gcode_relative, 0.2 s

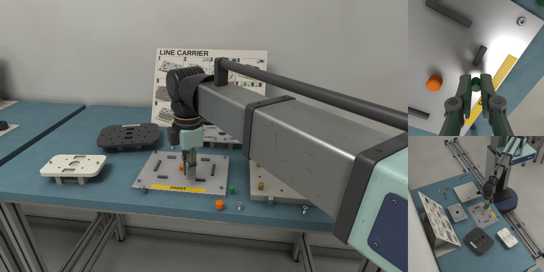R 497 -561 892, 0 0 -100, -49 87 0, 10. Base. Camera 385 -22 1279, 12 -88 -46, -99 -14 0

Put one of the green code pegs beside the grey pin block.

G91 G1 X-29.4 Y-5.7 Z12.3 A0.0 B0.0 C0.0 S0.0
